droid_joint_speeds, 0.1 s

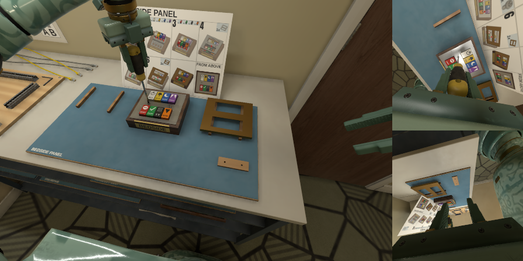R joints 49 69 -22 120 -93 101 104, 397 -237 221, 0 71 -71, -100 -1 -1, 44. L joints 101 41 -77 81 139 -133 -40, 560 271 205, -1 1 -100, 78 -63 -1, 33. Torso joints 295. Base. Head 12 52. Camera 156 15 473, 60 13 -79, 21 -98 0

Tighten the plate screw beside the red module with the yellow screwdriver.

[-0.04, 0.03, 0.03, 0.02, 0.03, -0.02, 0.00, 0.60, 0.23, -0.03, -0.09, -0.06, 0.24, -0.14, 0.10, 0.82, 0.000, 0.000, 0.000, 0.00, 0.00, 0.00]
